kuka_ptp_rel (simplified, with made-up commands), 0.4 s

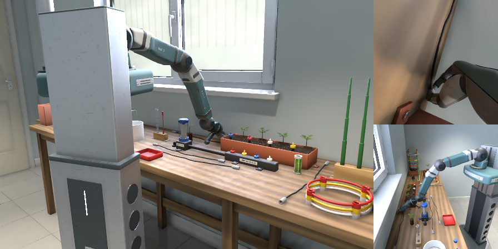R joints 18 98 57 -37 -66, 724 -248 13, 38 -71 -59, 88 48 0, 2, tips 15 33 124, 16 57 125, 6 45 64. Torso joints 793. Base. Camera -791 -603 459, 90 37 -22, 37 -93 -2

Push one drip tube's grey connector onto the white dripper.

PTP_REL {A1 0.00, A2 -3.79, A3 4.71, A4 -0.99, A5 2.15}
GRIP(0.0)
